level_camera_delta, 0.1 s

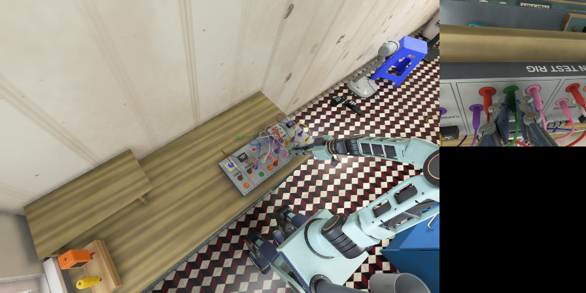R 417 880 454, -49 81 31, -55 -1 -84, 11. Base. Camera 952, 4 88 47, 100 -4 0

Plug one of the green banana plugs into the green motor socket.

R501508500500500500489 B500500500
